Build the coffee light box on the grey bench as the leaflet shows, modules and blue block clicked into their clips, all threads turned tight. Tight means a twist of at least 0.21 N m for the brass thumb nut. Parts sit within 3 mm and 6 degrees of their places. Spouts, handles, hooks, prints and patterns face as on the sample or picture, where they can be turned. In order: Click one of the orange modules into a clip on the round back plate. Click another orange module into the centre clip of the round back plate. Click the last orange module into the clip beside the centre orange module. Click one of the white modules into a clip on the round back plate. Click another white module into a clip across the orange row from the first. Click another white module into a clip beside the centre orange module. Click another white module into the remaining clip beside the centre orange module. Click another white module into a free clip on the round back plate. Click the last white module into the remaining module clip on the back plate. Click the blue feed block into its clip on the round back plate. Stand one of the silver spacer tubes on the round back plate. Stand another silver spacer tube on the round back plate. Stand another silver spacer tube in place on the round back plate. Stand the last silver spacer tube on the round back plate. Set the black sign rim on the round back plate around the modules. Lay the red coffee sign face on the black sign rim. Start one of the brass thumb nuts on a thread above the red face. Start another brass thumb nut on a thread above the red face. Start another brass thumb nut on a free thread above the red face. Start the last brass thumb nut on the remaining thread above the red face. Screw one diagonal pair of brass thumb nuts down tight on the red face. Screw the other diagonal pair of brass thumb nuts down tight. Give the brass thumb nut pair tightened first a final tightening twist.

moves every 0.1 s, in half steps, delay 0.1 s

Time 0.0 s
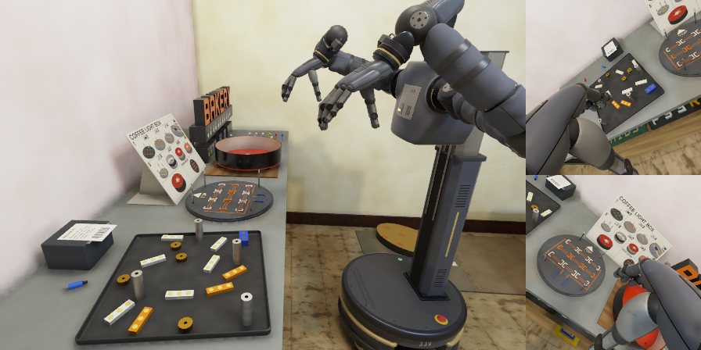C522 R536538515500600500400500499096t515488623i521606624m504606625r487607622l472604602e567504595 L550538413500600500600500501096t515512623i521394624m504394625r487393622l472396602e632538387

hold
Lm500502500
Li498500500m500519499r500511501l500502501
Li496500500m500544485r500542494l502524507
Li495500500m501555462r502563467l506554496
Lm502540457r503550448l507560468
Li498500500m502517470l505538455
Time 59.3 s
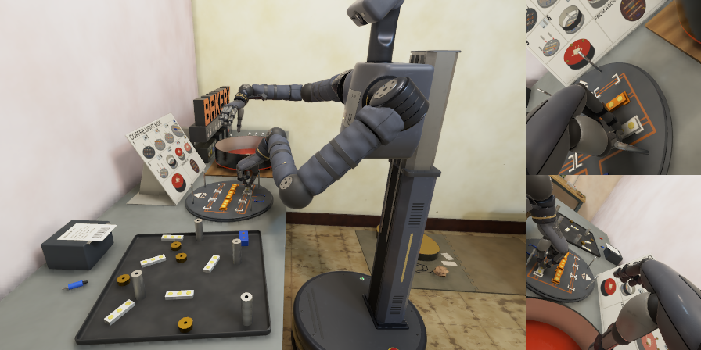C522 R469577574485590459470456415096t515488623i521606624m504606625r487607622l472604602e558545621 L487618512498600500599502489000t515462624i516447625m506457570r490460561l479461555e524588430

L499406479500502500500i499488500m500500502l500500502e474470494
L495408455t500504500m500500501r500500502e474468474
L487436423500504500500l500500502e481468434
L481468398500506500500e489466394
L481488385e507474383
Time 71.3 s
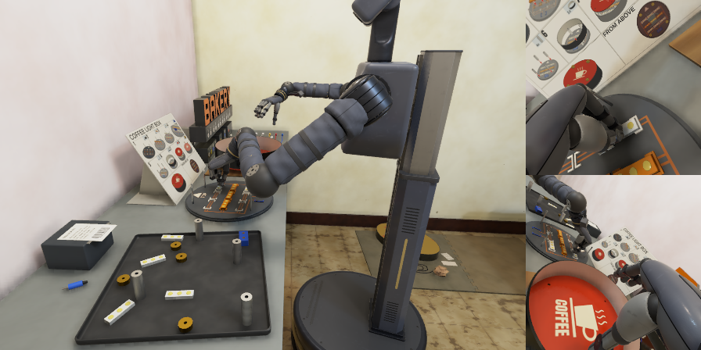C522 R507576613472590467443456431096t515488623i521606624m504606625r487607622l472604602e607545628 L459619516497600501599503488000t514460625i517451625m506456566r490459559l479460553e501582433

L501518498t502491497i501504498m500500501r500500501l500500501
L501500498t501504499i499491501m500500506r500501504l501501504
L500466497t501514499i497479502m500500506l500501503e487482500
L499428494t501514499i498482500m500500506r500501506l501502503e478468498
L496404476500506500500t500510500m500500504l500502503
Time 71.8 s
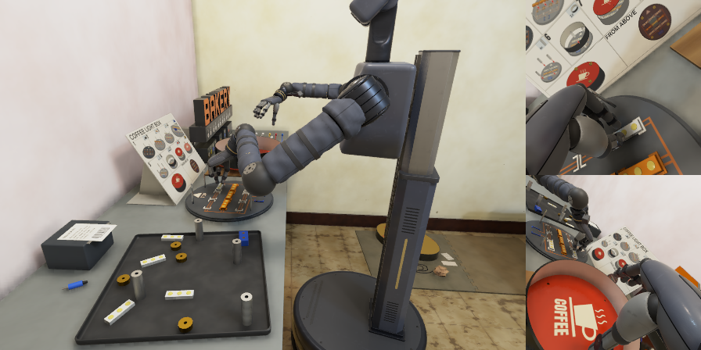C522 R506577613472590466443456431096t515488623i521606624m504606625r487607622l472604602e607545628 L459614516498600500599502488005t515468625i516439627m506456571r490460561l479460556e500580433

L489406453500512500500m500500502r499499503
L478436421500520500500m500500501r500499502
L473470396500524500500r500500501l500499501
L471492385500526500500e527466373
L470498384500528500500
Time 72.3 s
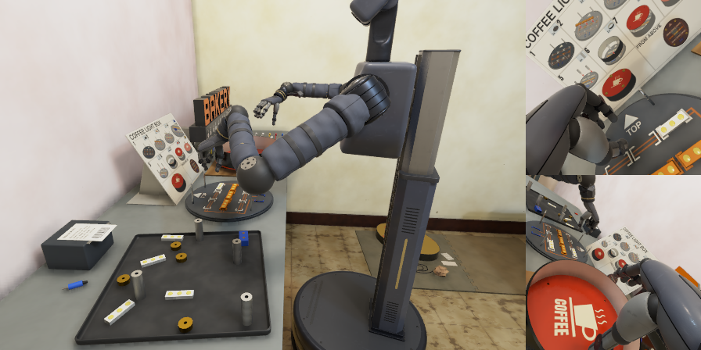C522 R507577613472590466443456431096t515488623i521606624m504606625r487607622l472604602e607545628 L455597496498600500596502472015t515475625i516432625m506456574r490460566l479462559e497571416

L471500385501528498500
L470498387501528498500
L468500385500528500500
L468500385500526500500
L470500387500526500500
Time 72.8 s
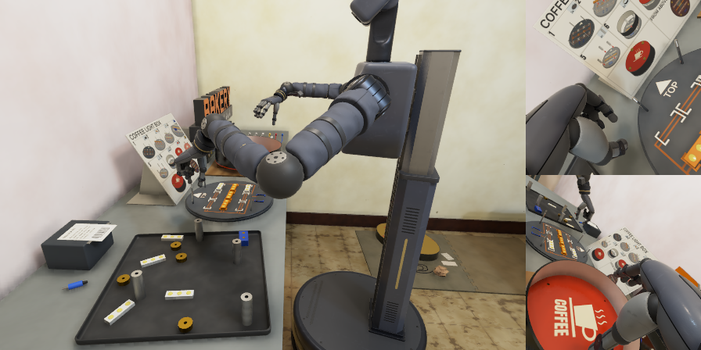C522 R507576613472590466443456431096t515488623i521606624m504606625r487607622l472604602e607545628 L446597464498600501585502447015t515475625i516432625m506456574r490460566l479461559e510558386

L470500387500528500500
L471500385500528500500
L471500385500528500500
L470500387500528500500
L470504387500528500500
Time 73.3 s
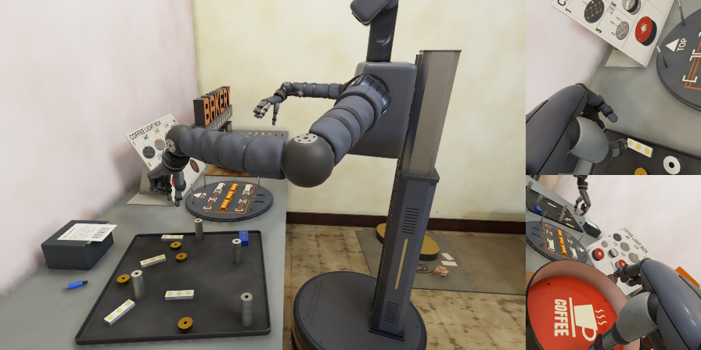C522 R507576613472590466443456431096t515488623i521606624m504606625r487607622l472604602e607545628 L438597432499600502569502427015t515475625i516432625m506456574r490460566l479461559e521546372

L470512390500528500500
L474526398500526500500
L482550429499520502500
L488568460497512500500
L497560482e489522514
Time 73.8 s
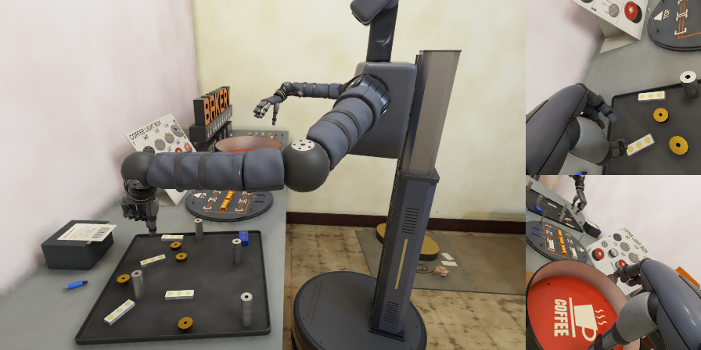C522 R507576613472590466443456431096t515488623i521606624m504606625r487607622l472604602e607545628 L432605407499600503551503414015t515475625i516432625m506456574r490460566l479461559e520549374

L501538496e496508505
L500516500
hold
hold
L502518501
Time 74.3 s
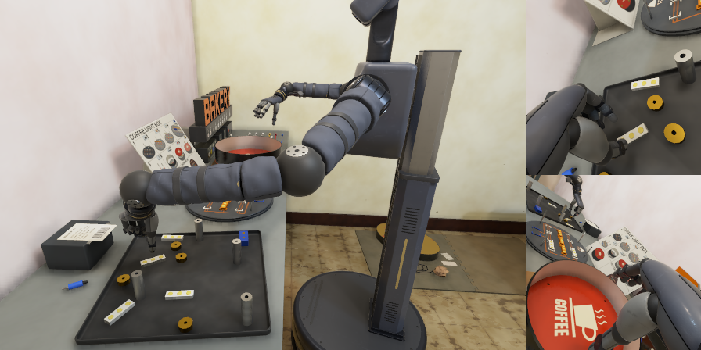C522 R507576613472590466443456431096t515488623i521606624m504606625r487607622l472604602e607545628 L431612405499600502550502414015t515475625i516432625m506456574r490460566l479461559e518552376

L500536500
L499542502
L497538500
L500532500
L500524500t500495500i499503500
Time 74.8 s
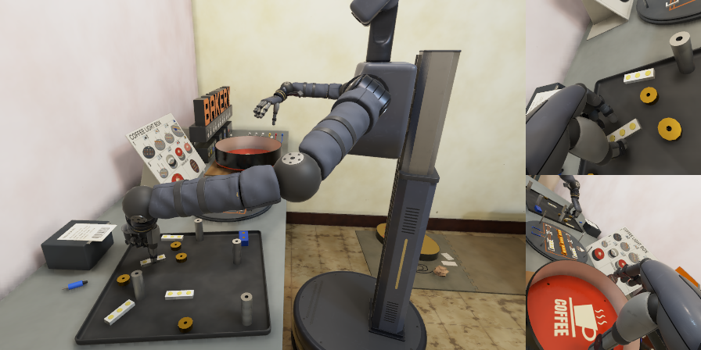C522 R507576613472590466443456431096t515488623i521606624m504606625r487607622l472604602e607545628 L431621406499600501550502414015t515475625i516432625m506456574r490460566l479461559e517556378

L502514501t500494500i500504500
L500508500t500494500i500504500
Lt500494500i500505500
Lt500494499i500504500
Lt500493499i500505500
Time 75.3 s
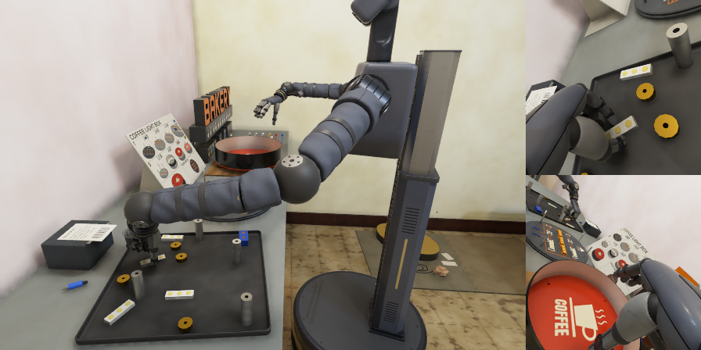C522 R507576613472590466443456431096t515488623i521606624m504606625r487607622l472604602e607545628 L431623405499600501551501414007t515469625i515437625m506456574r490460566l479461559e517558379

Lt500497499i500502500
L500504500t500493498i501506498m500500499r500500499
L500494500t501489496i502510496m500500497r500500497l501500497
L500476500t501487496i502511496
L500444500m500500497r500500497
L502418504m500500497r500500497l501499497
